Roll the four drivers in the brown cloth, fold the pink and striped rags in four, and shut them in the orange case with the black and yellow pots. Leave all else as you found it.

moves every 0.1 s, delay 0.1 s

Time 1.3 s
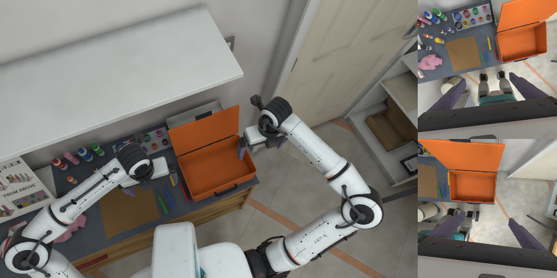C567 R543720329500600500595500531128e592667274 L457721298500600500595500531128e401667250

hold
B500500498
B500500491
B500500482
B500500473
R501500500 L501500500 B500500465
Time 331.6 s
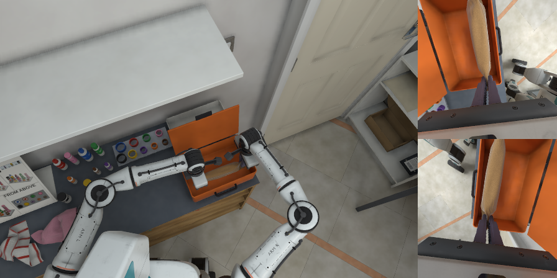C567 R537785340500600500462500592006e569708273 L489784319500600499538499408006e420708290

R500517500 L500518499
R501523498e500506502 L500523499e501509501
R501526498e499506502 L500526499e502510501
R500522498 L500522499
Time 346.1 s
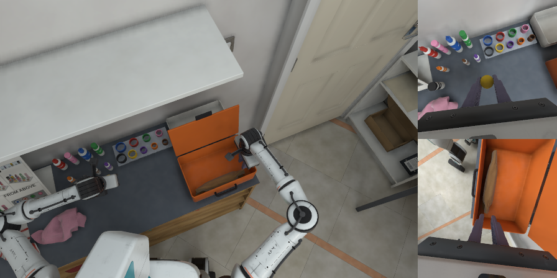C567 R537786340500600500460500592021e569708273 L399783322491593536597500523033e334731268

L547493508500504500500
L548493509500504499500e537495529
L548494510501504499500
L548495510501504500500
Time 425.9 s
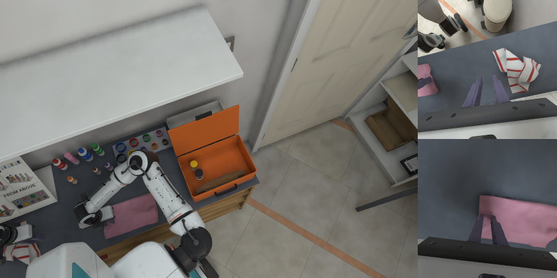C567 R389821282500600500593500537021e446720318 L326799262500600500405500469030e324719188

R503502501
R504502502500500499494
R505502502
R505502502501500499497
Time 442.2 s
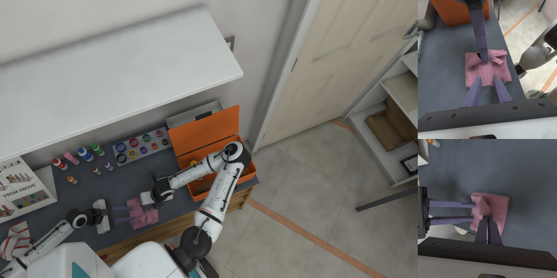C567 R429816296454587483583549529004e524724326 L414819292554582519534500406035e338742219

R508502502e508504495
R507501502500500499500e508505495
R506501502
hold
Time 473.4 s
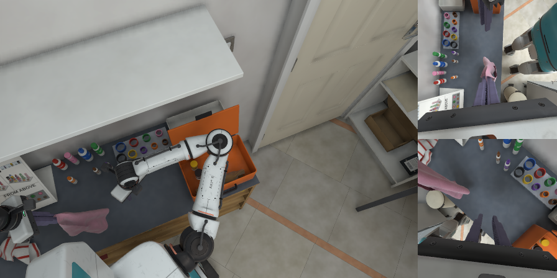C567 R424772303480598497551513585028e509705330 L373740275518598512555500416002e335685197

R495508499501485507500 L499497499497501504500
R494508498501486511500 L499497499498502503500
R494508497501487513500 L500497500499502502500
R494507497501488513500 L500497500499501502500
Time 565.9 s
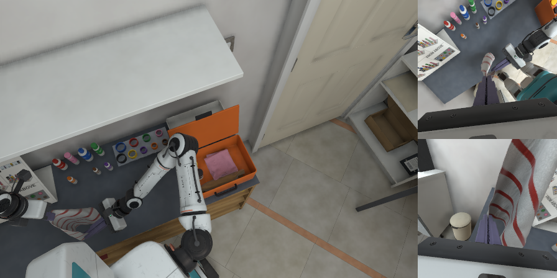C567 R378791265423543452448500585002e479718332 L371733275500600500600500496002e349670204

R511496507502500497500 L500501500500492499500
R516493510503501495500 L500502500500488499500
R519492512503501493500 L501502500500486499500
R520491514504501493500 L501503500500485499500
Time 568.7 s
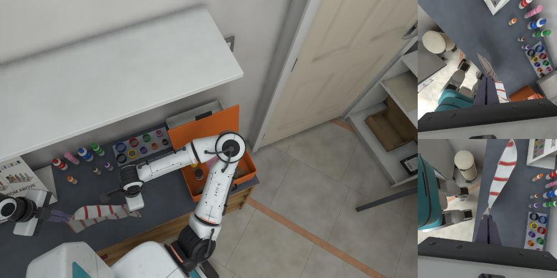C567 R429759291478597489462501592002e516683319 L379745276518598503509495599002e346672202

R515485505504502490500 L508506500499485497500
R514485505504502490500e492490497 L508506501499485497500e497502499
R513486504504502491500e491495500 L508506501498485497500e495506500
R510489503503502492500 L506505501499488497500
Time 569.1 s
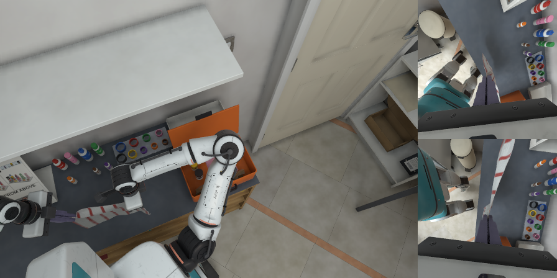C567 R436753293492600496465501594002e513678316 L383748277521598506486497599002e346672202

R507492503502502495500 L504504500499492498500
R503496501501501497500
R501499500 L501500500500499500500
R500500500500500500500
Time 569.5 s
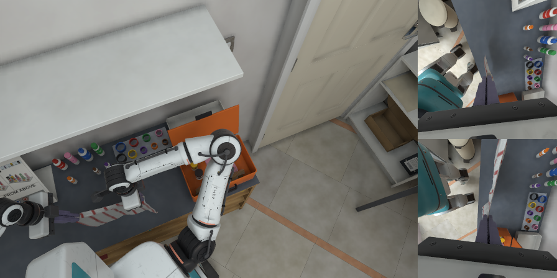C567 R439749294500600500467500594002e511676315 L385749277523597507473499596002e345673202

hold
hold
hold
hold
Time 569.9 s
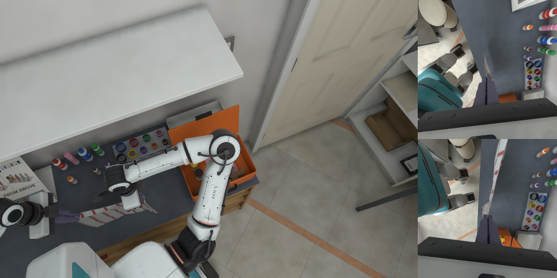C567 R439749294500600500467500594002e511676315 L385749277523597508473499596002e345673201

hold
hold
hold
hold
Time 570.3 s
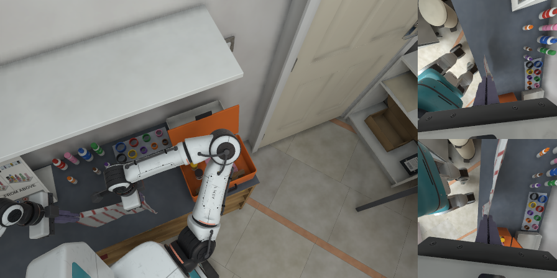C567 R439749294500600500467500594002e511676315 L385749277523597508473499596002e345673201

hold
hold
hold
hold
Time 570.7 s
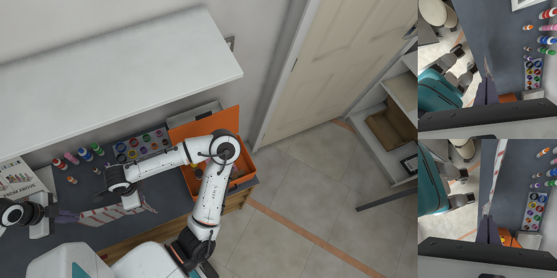C567 R439749294500600500467500594002e511676315 L385749277523597507473499596002e345673201

hold
hold
hold
hold
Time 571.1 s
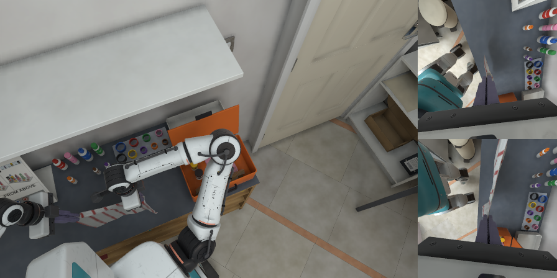C567 R439749294500600500467500594002e511676315 L385749277523597507473499596002e345673201

hold
R501504497 L500504497
R502509494500501500500 L501509494
R502514492 L501514491500500501500
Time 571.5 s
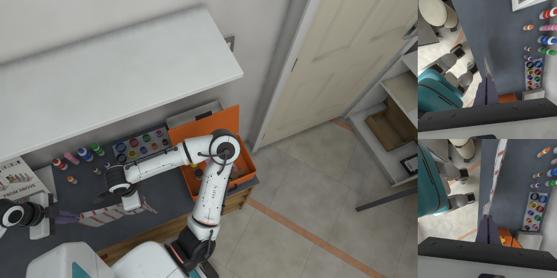C567 R439750293500600500467500594002e511676316 L385750276523597507473499596002e345673201

R503517492500501500500 L501517491
R503519493500502500500 L500518492
R502519494 L500519494499500501500
R501519497500501500500 L500519496
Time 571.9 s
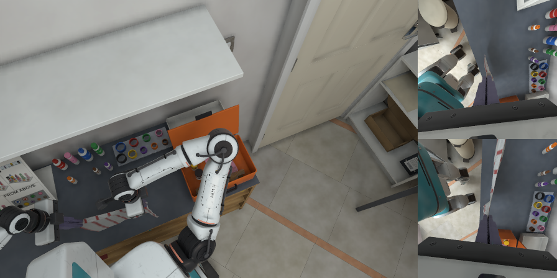C567 R440758290500600500469500595002e509677317 L385758273522597507473499596002e343675200

R500519499e495502503 L499520499499500502500
R499520501e495502503 L498520501499499503500
R499520503500501500500e495504505 L498520503499500504500
R499517505e496506506 L498518504499500503500
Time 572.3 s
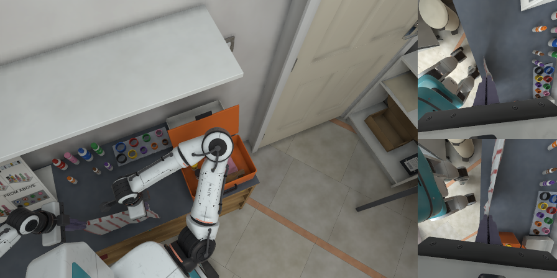C567 R440767290500600500470500595002e507678318 L385766272519598506473500596002e343677202

R498515508e497506505 L497515507
R497513511e498506504 L496512511
R496511514e499507505 L495511514500500501500
R495509517e500513508 L495510517
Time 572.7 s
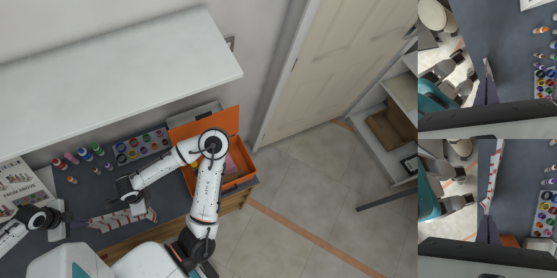C567 R439773294500600500470500595002e505681320 L383773276517598505473500596002e344679208

R495509520e501517510 L495510519
R495509520e501515508 L494510519
R494509519 L493509519
R494509518e499512506 L494509518501500500500
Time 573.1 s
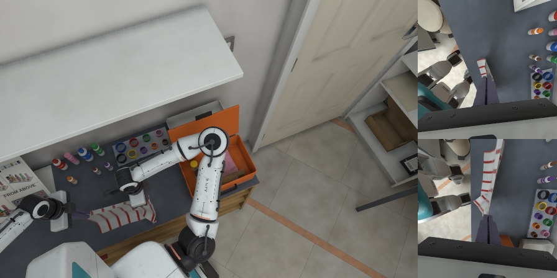C567 R437777302500600500470500595002e505687324 L381777284517598505473500596002e345683215

R495510517501500501500e500515507 L495509518
R495510517e500514506 L495510517502500501500
R495509518502500500500e498508504 L495510517
R495509517502500500500e497506503 L494510517
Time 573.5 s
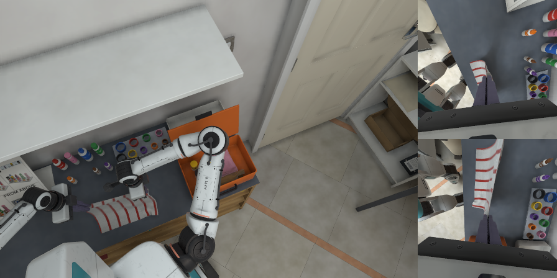C567 R434781309500600500470500595002e504692327 L378781292516598506473498596002e346687220

R495509517e497504502 L494509517501500501500
R495510517501500501500e498504502 L495509517502500501500
R495509517502500501500 L495509518
R495509517e498509504 L494509518502499501500
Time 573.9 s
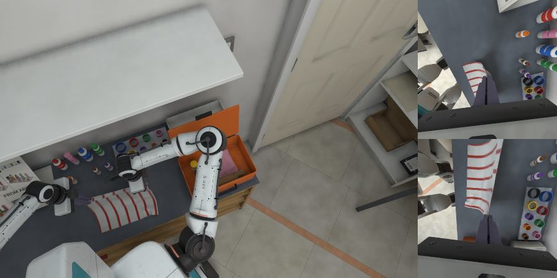C567 R432785317499600502470497595002e503695328 L376785299516598508473497596002e347692225

R495510518502500501500e500515505 L495510517503499501500
R495510518503500501500 L495510518503500501500
R495509518504500501500 L495510517503500501500
R495508518504500501500 L494509518503500501500
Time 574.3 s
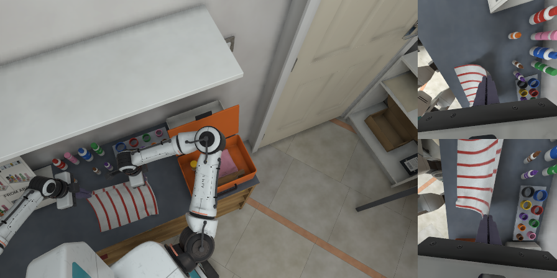C567 R429790325498600506470494595002e502699329 L374790307515598511473493596002e349697230

R495509517503500501500 L494509518504500501500e506508509
R495508518503500501500 L495508519504500501500
R495507519503500501500 L494507519503500501500
R494506519503500501500 L494506519503500501500
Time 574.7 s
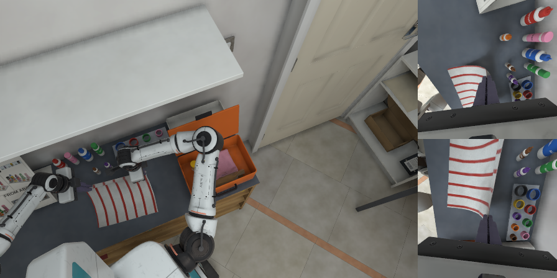C567 R427793332497599510470489595002e500701330 L371793315514598516473489596002e351701234

R494506518503500501500 L494505518503499502500
R496504515503500501500 L495504515503500501500
R498502511 L497503510502500501500
L498501505
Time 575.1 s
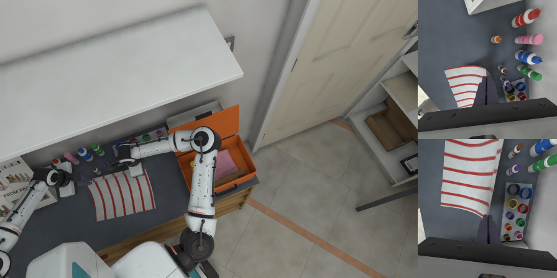C567 R425796339496599514470485594002e498703331 L369795322513597519473485595002e354707237

R499500502
hold
hold
L500500500
hold
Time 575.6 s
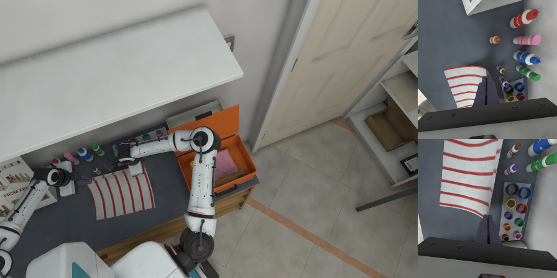C567 R424796340495599514470485594002e498703331 L369796322512597520473484595002e354707238

R501500498 L500500499
R502501494501501500500 L499501496501501500500
R503502489501502500500 L499502493
R504502485500502500500 L499503490500502500500
R505503483500502500500e504506501 L499503488500502501500
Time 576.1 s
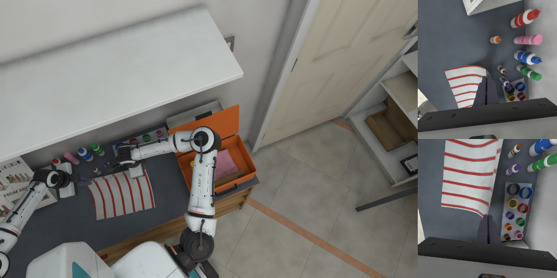C567 R425796338496599515472484595002e498703331 L369796321512597520474483595002e353706236

R506504482500502500500e504507501 L500503486500502501500
R506504481500502500500 L500503485500502501500
R506503481500502500500 L500504484500502501500
R506504481499502499500 L500504484e494491492
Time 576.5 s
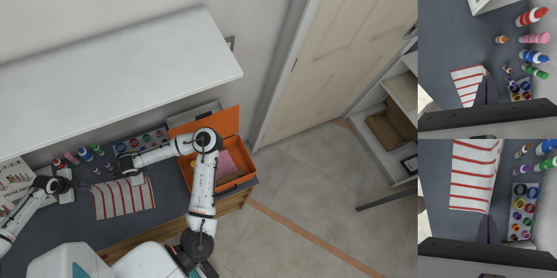C567 R427798330495599516474484595002e500705331 L369797315512597520478483596002e349704233

R506505481499502499500 L501504484500501501500e495491493
R506506482 L500506483
R506507482500501500500 L500508482499501501500e491501491
R506509482 L500508483e490503490
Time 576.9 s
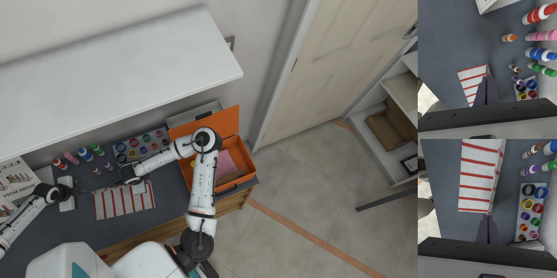C567 R429799322496599515477484596002e499705331 L370799308512597521479482596002e346701229

R506510483 L500510483
R506511484 L500512484
R505513485 L500513485e492506493
R505514486 L500513486e491508492
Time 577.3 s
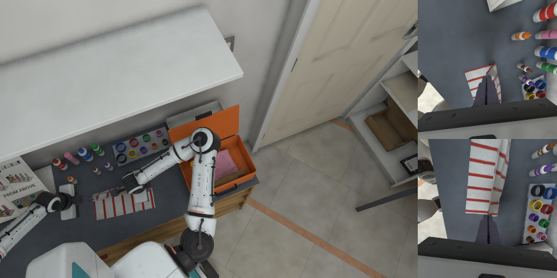C567 R431803315496599515477484596002e497707332 L372803301513597520480483597002e343702225

R505515486 L500515486e494505494
R506516487 L500516487e496506497
R505517489 L500517488e495510497
R504517490501500499500 L500518490500499501500e494512496
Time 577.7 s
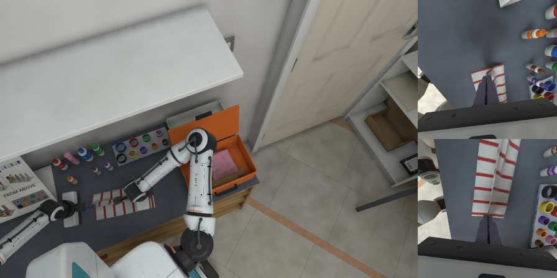C567 R433810309496599515477484596002e494710332 L373809296513597520480483596002e340705222

R504518491 L499519491501499501500e495512497
R504517492e494516502 L499517493e496511497
R503514495501500500500e499518501 L498513495501500502500e497511499
R503509497e501513501 L497509497e497509498
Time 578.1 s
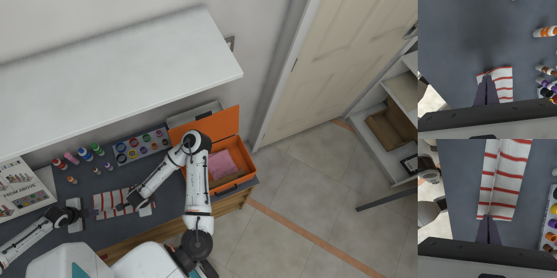C567 R434817305496599516477484596002e490715333 L374817292513597521480482596002e337711221

hold
hold
L498502499
hold
R502501500500500499510 L497502499499500501510
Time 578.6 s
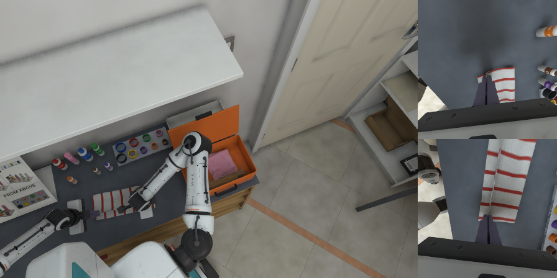C567 R434819304495598517477482596002e490718333 L374819291512597522480480596002e336713220

R502501501500500499507 L497502499499500501507
hold
L499501500
hold
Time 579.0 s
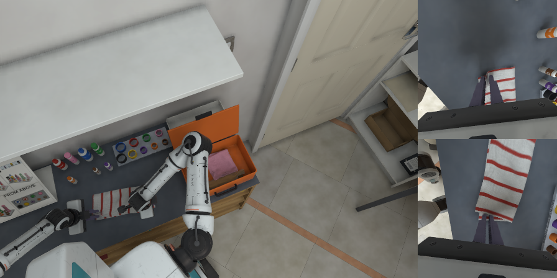C567 R434819304496598517477483596008e490718333 L373819291512597522480481596008e336713220

hold
R500500500500500500508 L500499500500500500508
hold
R500499500
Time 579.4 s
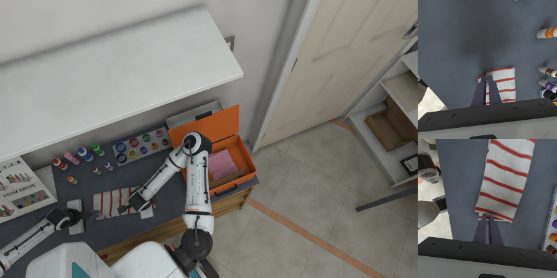C567 R434819304496598517477483596008e490718333 L373819291511597522480481596008e337713220

hold
hold
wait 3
R500494500499500500503 L500494501499500500503
R500487500498500500510 L500488501498500499510
